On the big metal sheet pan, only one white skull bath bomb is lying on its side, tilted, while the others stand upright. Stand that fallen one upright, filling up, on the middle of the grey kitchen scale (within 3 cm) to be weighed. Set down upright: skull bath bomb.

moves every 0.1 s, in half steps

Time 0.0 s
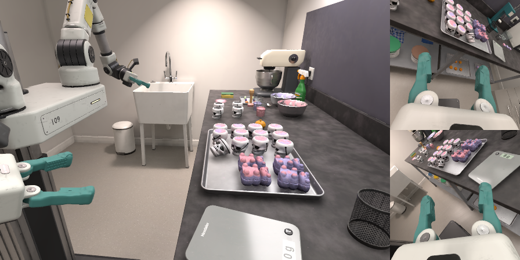C521 R456549322566529570566522428072e394470323 L438552521586536465476468408072e387462507

hold
L506500498
L515502497501498502500
R500498500 L534508493503496505500
L554512489505494507500
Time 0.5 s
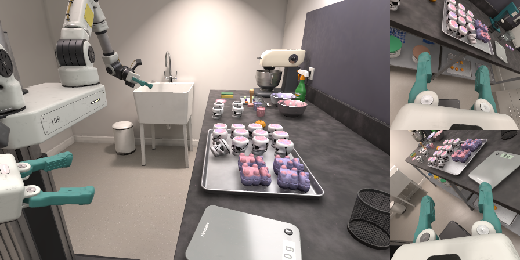C521 R456549322566529570566522428072e394470323 L443553520586539467478469408072e388461506

L571516482506490508500
L586520476507488510500
L593522472508486511500
L592524467509486513500
L590526461509486513500
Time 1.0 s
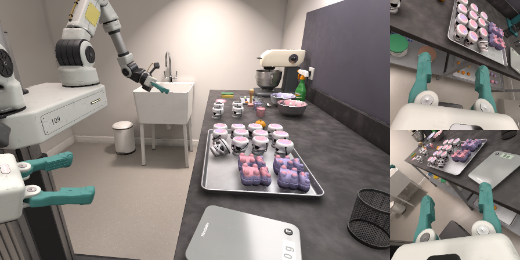C521 R456549322566529570566522428072e394470324 L463558514585547477489473404072e397461506

L587526456509484513500e540506498
L583526451509484513500
L577526446510484515500
L570526443510484515500e583500461
L567526438510484515500e600496437
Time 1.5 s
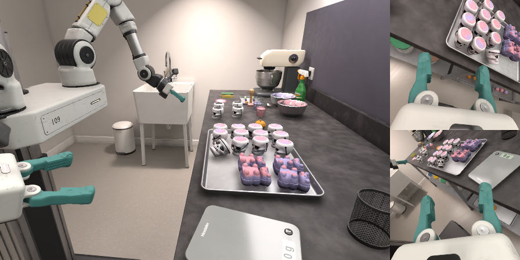C521 R456549322566529570566522428072e394470324 L485566502581559492504480402072e412463503

L562526435509486513500e599496415
L555526429509486513500e594500397
L549524427509484513500e582502381
L545522422510484515500e569506368
L539524416510484515500e553514363
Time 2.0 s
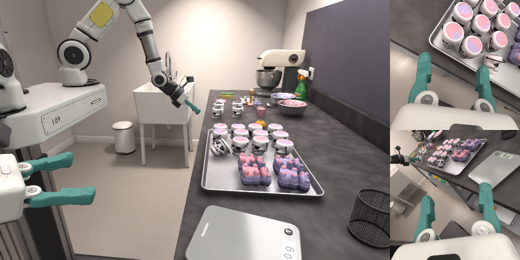C521 R456549322566529570566522428072e394470324 L500574481572569507519490402072e435464477

L532526414512484514500e536520357
L527526410511484512500e522528350
L523524408509484513500e503536341
L516524405509486513500e481548330
L513524403511486512500e458566322
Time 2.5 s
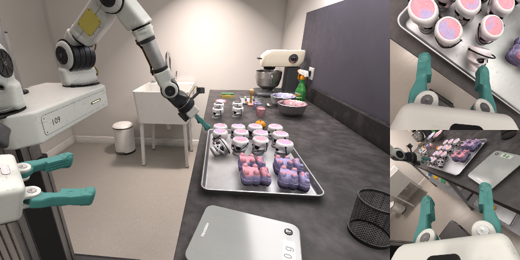C521 R456549322566529570566522428072e394470324 L506581460562576520531500405072e439472439

L509520408510486510500e440578334
L505516416507488507500
L503512434506492505500
L502508457505496504500e464552445
L499504478
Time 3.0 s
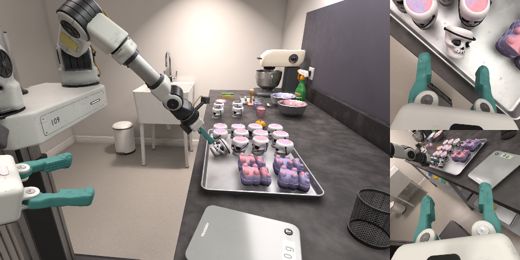C521 R456549322566528570566522428072e394470324 L508585440554578530539508408072e426489410

L500500493500498500500
hold
hold
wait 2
L498498504
L496498505
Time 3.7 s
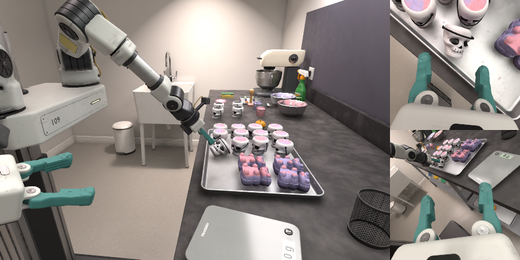C521 R456549322566528570566522428072e394470324 L508585439554578531540508409072e425490409

L496498505
hold
hold
L500500503
L503506505
L510514508
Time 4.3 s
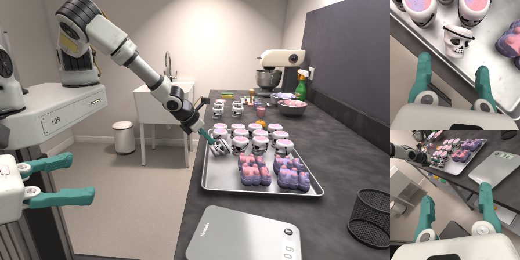C521 R456549322566528570566522428072e394470324 L508585440554578530540508409072e426490409

L521526512501500502500
L530538515
L534546520
L532546521
L528540519502502499500
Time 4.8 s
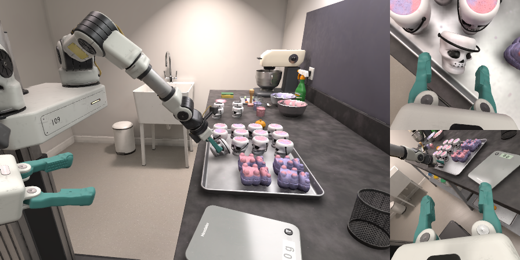C521 R456549322566529570566522428072e394470324 L516596444553579531540510409072e434500412

L523534516
L514522510
L507512507
hold
hold
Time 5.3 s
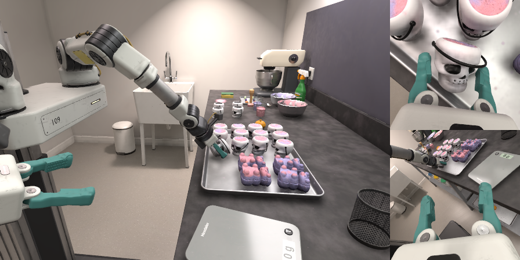C521 R456549322566528570566522428072e394470324 L520602446554578532539510408072e438506414

hold
L497498502499500498460
L497498502499500498460
L500498503500500500460
L500498503498500501460
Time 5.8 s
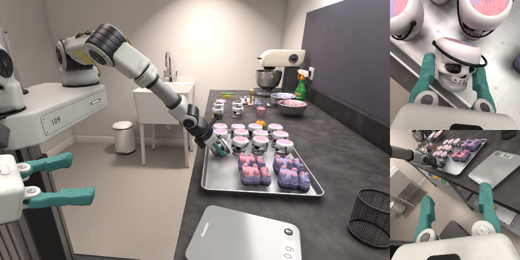C521 R456549322566528570566522428072e394470324 L520602446554578531539510408059e438506414

L498498501500500500490
L498500501500500500490
L498500501500500500490
hold
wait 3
R503500508498498501500 L497490500
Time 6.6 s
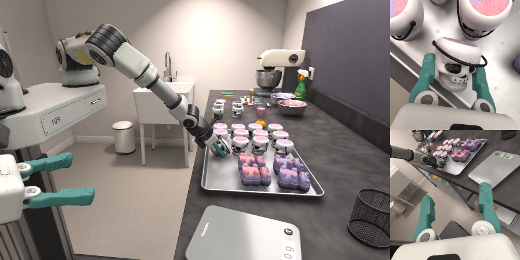C521 R456549322566528570566522428072e394470324 L520602446554578531539510408059e438506414

R510502515497498502500 L495480496499502498500
R520506525496496505500 L493464490499506491500
R529508534494494509500 L491454484498512487500
R537510542491492511500 L490448472497516482500
R543512548489492512500 L488448462496520481500
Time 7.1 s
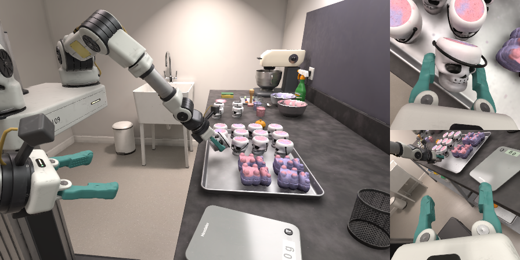C521 R462551329561535571568523431072e399469326 L518593442562574526532506406059e435497414

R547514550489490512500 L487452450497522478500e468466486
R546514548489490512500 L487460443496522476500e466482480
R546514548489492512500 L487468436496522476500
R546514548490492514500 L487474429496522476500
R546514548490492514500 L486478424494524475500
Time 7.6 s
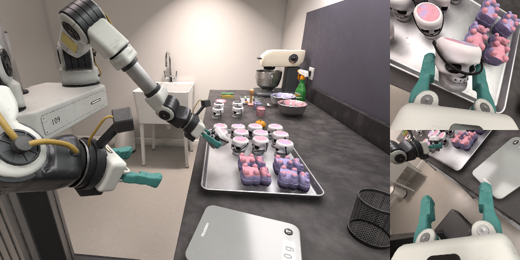C521 R475556341549548573571526435072e408469330 L515583426579560509513497401059e426491409

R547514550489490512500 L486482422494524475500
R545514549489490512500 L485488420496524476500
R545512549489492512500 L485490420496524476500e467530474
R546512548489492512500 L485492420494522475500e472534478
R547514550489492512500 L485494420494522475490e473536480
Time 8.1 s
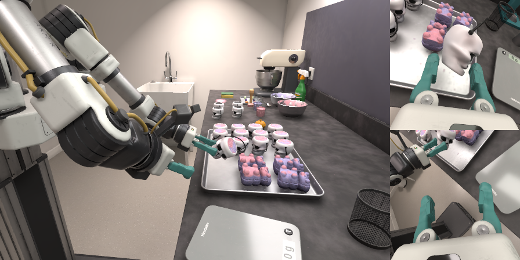C521 R488560353536559572574529439072e419471337 L512580404590541488491492401049e417497402

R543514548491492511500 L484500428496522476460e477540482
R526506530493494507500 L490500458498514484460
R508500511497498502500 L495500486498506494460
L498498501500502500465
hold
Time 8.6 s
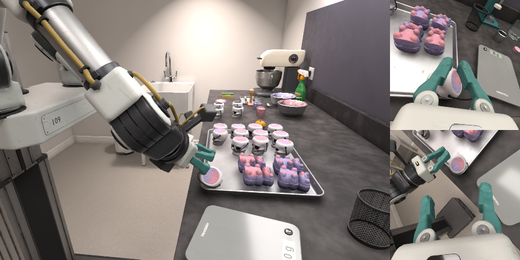C521 R494562359530565570575530441072e425473340 L510580394592531478479492402008e413502400

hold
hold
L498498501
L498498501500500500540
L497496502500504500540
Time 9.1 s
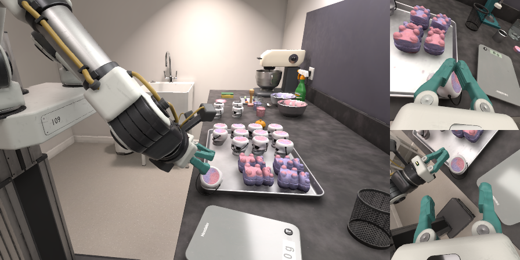C521 R494562359530565570575530441072e425473340 L510580394592531478479493402000e413502400

L498494504501508502540
L499490506505514504540
L502486506508522504540
L501484509509528506528
L501484509509532509500
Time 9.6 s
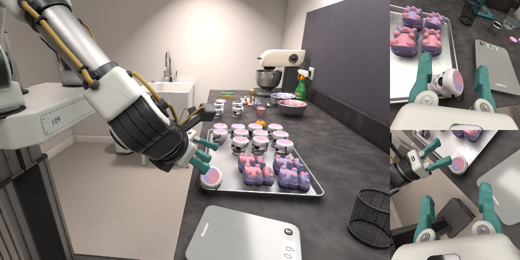C521 R494562359530565570575530441072e425473340 L511578395588535468468496405070e417498402

L501486509510534510500
L501488509511536509500
L500492510511536509500
L498494511511536509500
L500492510510536508500
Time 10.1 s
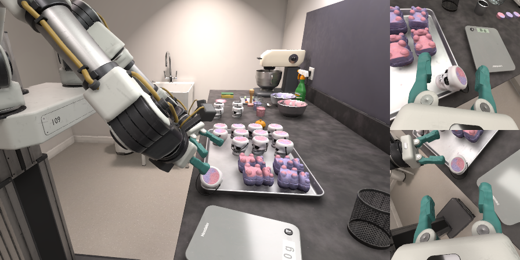C521 R494562359530565570575530441072e424473340 L511576397570547446438502421072e425493408

L500494510509534509500
L500498510510534510500
L498500511511534509500
L498502511511536509500
L498502511511534509500
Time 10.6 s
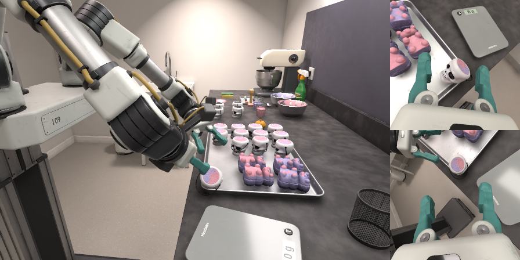C521 R494562359530565570575530440072e424473340 L511576399547557433417502444072e432493413

L499506513511534509500
L499508513510534508500
L499508513510536508500
L498510514509534509500
L498512514511534509500
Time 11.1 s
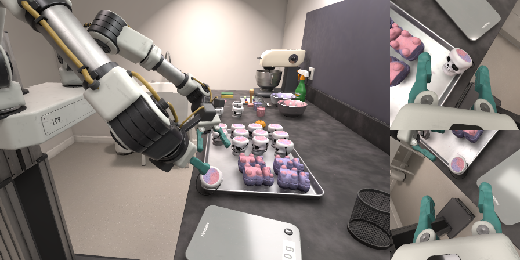C521 R494562359530565570575530440072e424473340 L511578401521566428404500472072e439499418

L496514512511534509500
L498516514510534508500
L498518514510532508500
L498520514510530508500
L498518511507526507500
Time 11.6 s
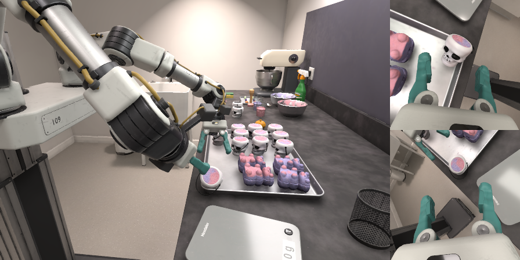C521 R494562359530565570574530440072e424473340 L511583404497574432400494498072e446508423

L499512508506520505500
L497508507504512502500
L496502505501506502500
L498500504
hold
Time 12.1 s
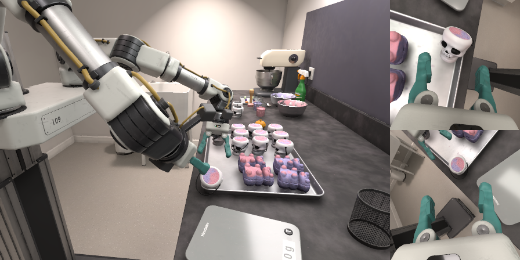C521 R494562359530565570575530440072e424473340 L511586405485576437401490511072e448512427

hold
hold
L498504497
L495514489
L493528480499500498500
L492536471
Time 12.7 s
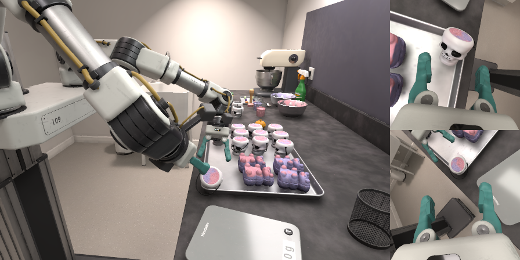C521 R494562359530565570575530441072e424473340 L511589403485576436401490511072e448514426

L491542467
L490542465
L491538470
L493530476
L494518485
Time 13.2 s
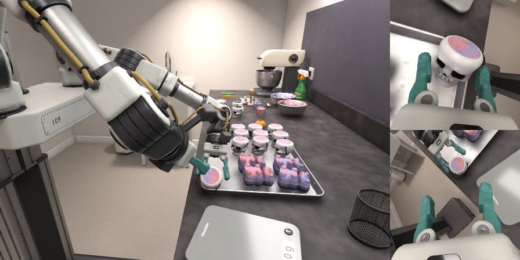C521 R494562359530565570575530440072e424473340 L509600394485576436401490511072e448522426

L494510492
hold
hold
hold
L498498504500502500460
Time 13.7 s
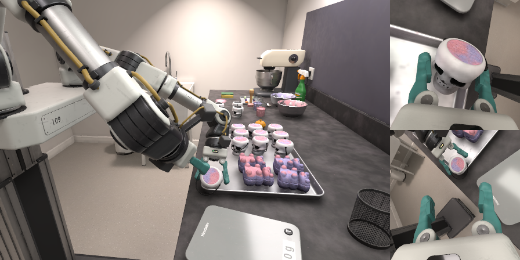C521 R494562359530565570575530441072e424473340 L509601393486576436401491511072e447523426

L498498504500502500460
L497498502500500500460
hold
L498498501
L498498501500500500460
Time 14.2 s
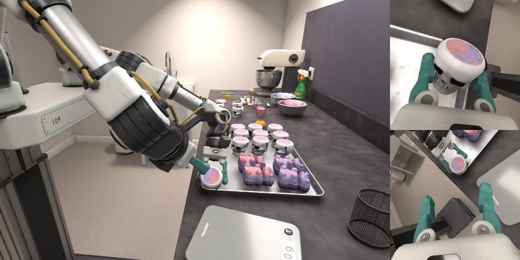C521 R494562359530565570575530441072e424473340 L509601393485576436401491512063e447523426

L497498502500500500490
L497498502499500498490
L497498502499500498490
L498498501500500500500
hold
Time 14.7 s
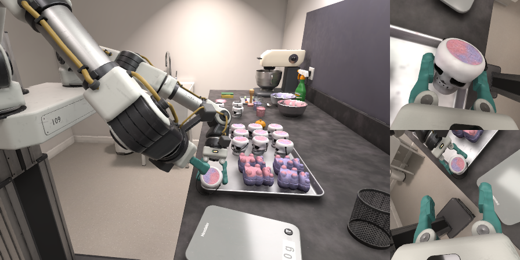C521 R494562359530565570575530441072e424473340 L509601393485576436401491512063e447523426

hold
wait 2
R503498505500504500500 L500488503
R507498507500508503500 L500474503497498500500
R517500510500514503500 L504452499494494499500
R525500514500520503500 L510432493490488500500
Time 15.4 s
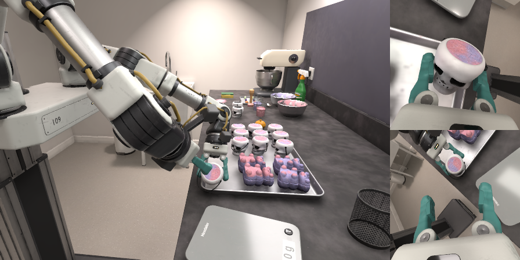C521 R496562360533565569571531436072e425473341 L510597393487575435401491510063e447519425

R531500520501526504500 L519422482484484502500
R535500519500530507500 L531420471478480503500
R538500520500532507500 L540436460475476503500
R540500518499532506500 L544452452474474501500
R538500520499532506500 L545470449473472500500
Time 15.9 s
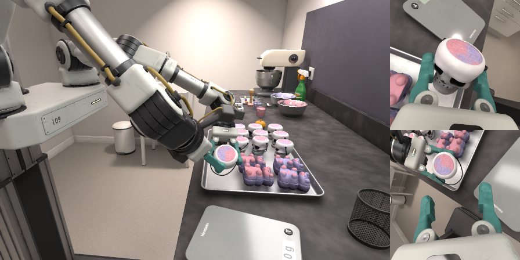C521 R505563364544567560553535423072e427473345 L517581385497563422401489495062e448512426

R537500518499532506500 L541482454474474498500
R537500521499532506500 L532492463480478499500
R537502518499532506500 L522496475484482499500
R534502517499530506500 L511498488490488500500
R529500516501526504500 L503498498494494499500
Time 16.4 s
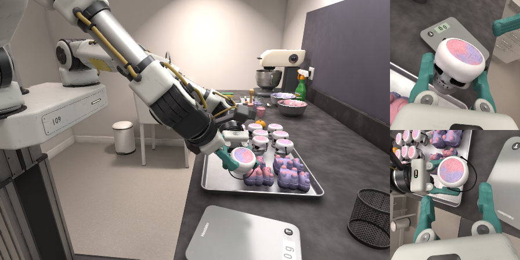C521 R517564368556570545525537411072e430473350 L526578375513548413403487478063e449517428

R521498512500520503500 L498498501
R512498506498512501500
R503498505500506500500
R500498503500502500500 L497498502
hold
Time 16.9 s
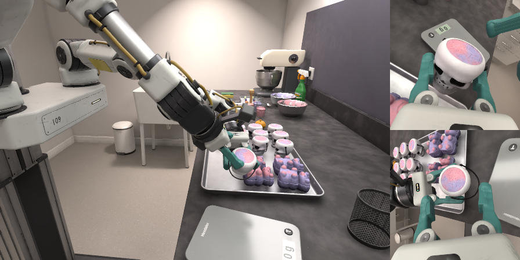C521 R520564370559571539516538409072e432473352 L527578374514547413404487477063e449517428

hold
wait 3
R495496503 L496496501
R493496505
hold
hold
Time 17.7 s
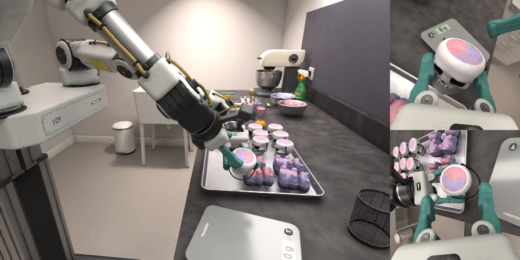C521 R520564370559571539516538409072e431473352 L526578374514547413404487477063e449517428

hold
R501500504498504501500
R503502505498510504500
R509506509499518508500
R512512514498524511500
R517518517497524510500
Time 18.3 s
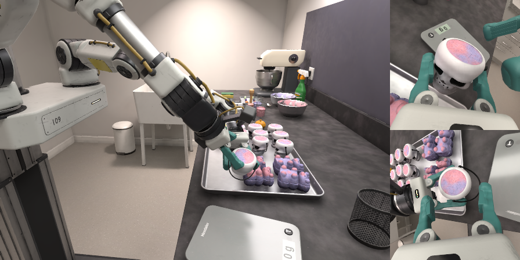C521 R522566371559574532503537407072e433473357 L526578374514547413404487477063e449517428

R522522517497520507500
R521526512498512504500
R520526511 L497496502
R513518508
R506510505
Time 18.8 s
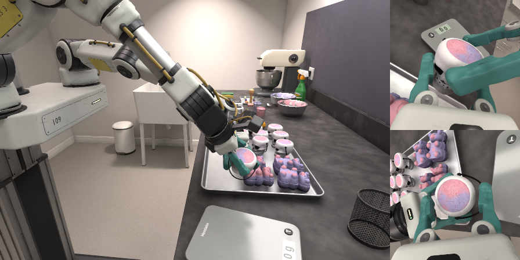C521 R527572374559577526493536407072e439479363 L527578374514547413404487477063e449517428

hold
hold
hold
R498498501500500500460
R498498501500500500460
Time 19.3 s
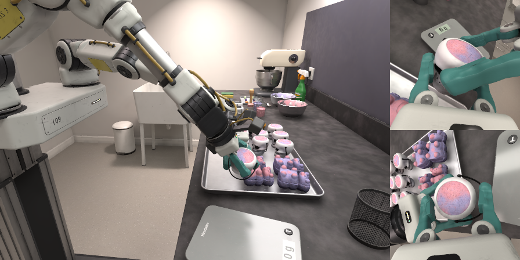C521 R528573375559577525493536407072e439479363 L526578374514547413404487477063e449517428

R497498502500500500460
hold
R497498502500500500460
R496498501500500500490
R498498501500500500490
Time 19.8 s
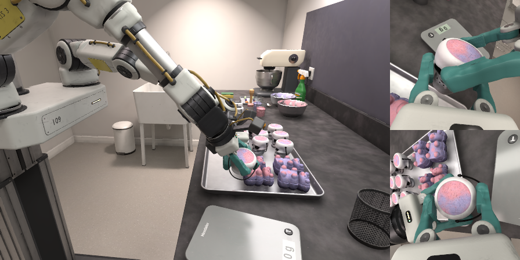C521 R528573375559577526493536407063e439479363 L526578374514547413404487477063e449517428

R498498501500500500490
hold
hold
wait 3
L497498502500500500510
hold
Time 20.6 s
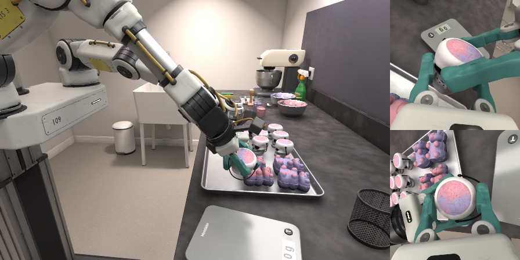C521 R528573375558577526493536407063e439479363 L527578374514547413404487477063e449517428

R497498502
hold
hold
hold
L496494508
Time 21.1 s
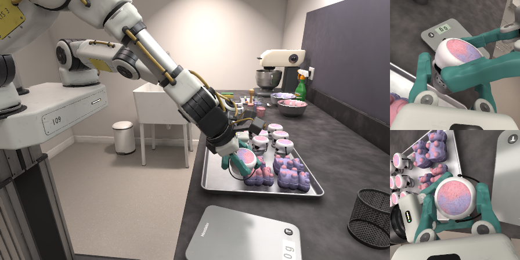C521 R528573375558577526493536407063e439479363 L527578374514547413404487477072e449517428

L494490516
R496498498499500498500 L492482530
R494500492496498498500 L488472545
R492506479492496496500 L488466555502502499500
R490510461487492495500 L486462556506502498500
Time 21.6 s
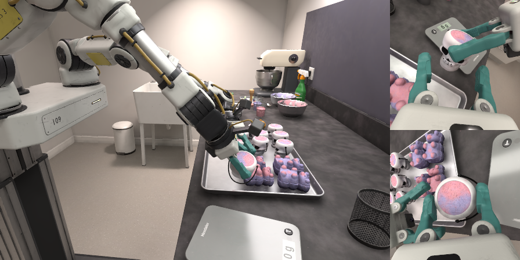C521 R527574372559577524496532406063e439480361 L525572385514548413403488477072e448509427

R488516445483490493500 L488464550513504498500
R486520432478488493500 L492468540519506496500
R484522425477486492500 L493470532521508495500
R484522425476484490500 L492470527521508495500
R484524428476486490500 L492472527522508497500
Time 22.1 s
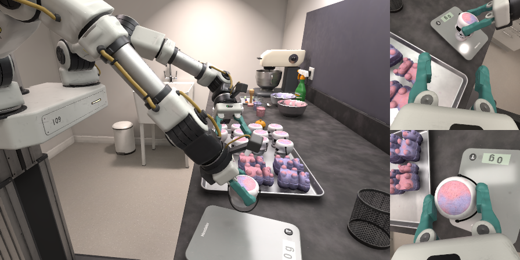C521 R525580353562577516509512401063e437484348 L523564394512561422402495480072e446500425

R486526434477488492500 L493474525522506497500
R489530446483490493500 L494478523519506496500
R492534464488492494500 L495482518515504497500
R493534480492496496500 L496488512509502499500
R495530493 L497494507504502499500
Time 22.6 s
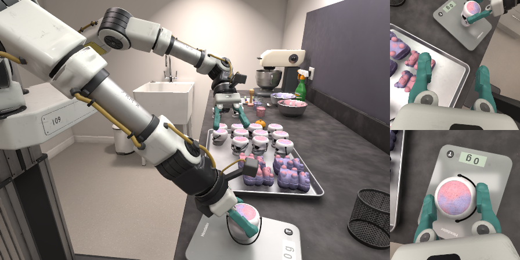C521 R523589342565575511516500401063e432494333 L523560398512570430401500483072e443495424

R497520500 L496498505
R497510502
hold
hold
hold
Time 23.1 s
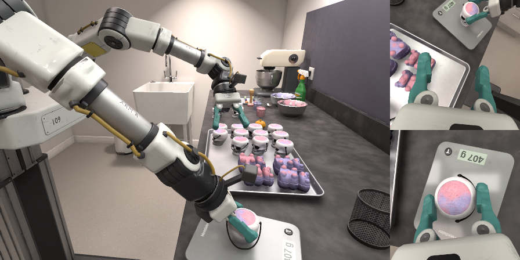C521 R523591342565575511516500401063e432498331 L522560398511571430401500484072e443495423

hold
hold
hold
R497498502
hold
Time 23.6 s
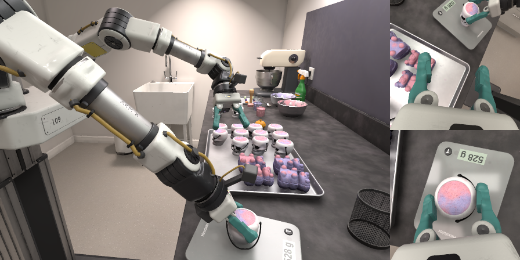C521 R523591342565575511516500401063e432498331 L523560398511571430401500484072e443496423

hold
hold
R497498502500500500510
hold
hold
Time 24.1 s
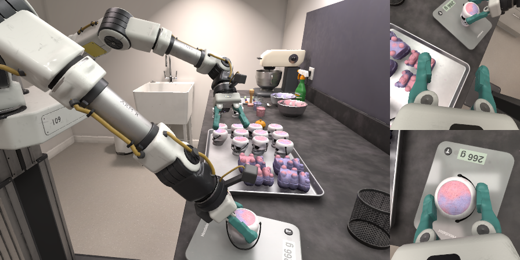C521 R523591342565575511516500401063e432498331 L523560398511571430401500484072e443495423

hold
hold
hold
R497496502
R490492502
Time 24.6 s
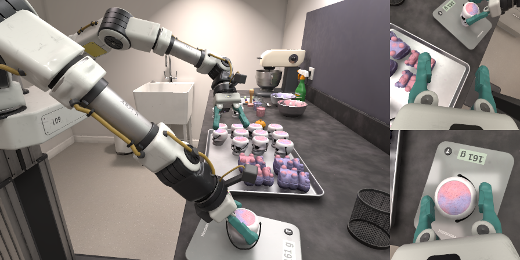C521 R523591342565575511516500401072e432498331 L523560398511571430401500484072e443495423

R480480502
R464462498
R452448495
R443436491
R442436494
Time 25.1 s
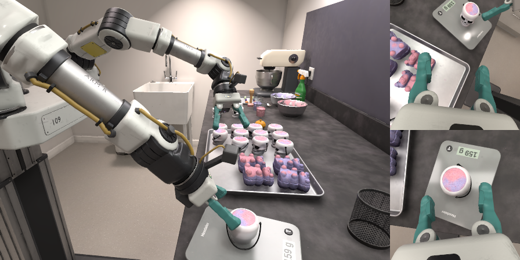C521 R514581341565575510516500401072e422488326 L522560398511571430401500484072e443495423

R453450496
R470470499
hold
hold
hold
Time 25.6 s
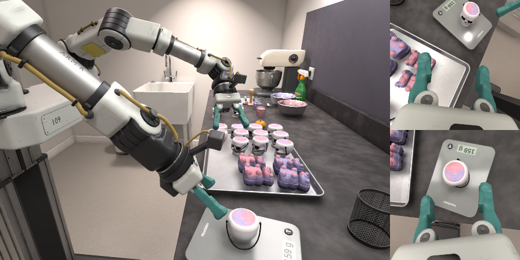C521 R507574340565575511516500401072e416481326 L523560398511571430401500484072e443496424

R497496502
hold
hold
hold
hold
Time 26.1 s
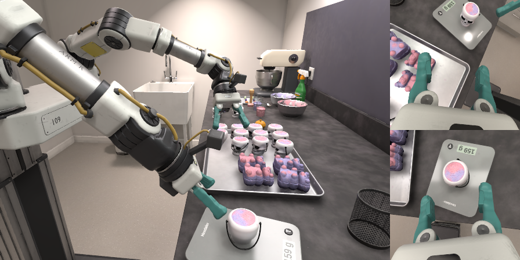C521 R507574340565575511516500401072e416481326 L522560398511571430401500484072e443496424

hold
hold
hold
hold
hold
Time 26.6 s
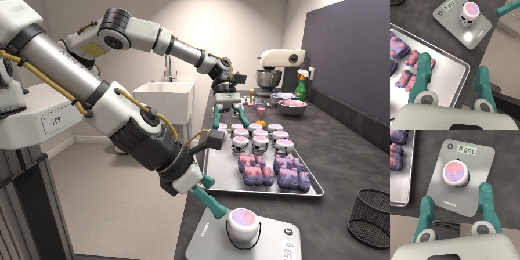C521 R507574340565575511516500401072e416481326 L523560398511571430401500484072e443496424

done
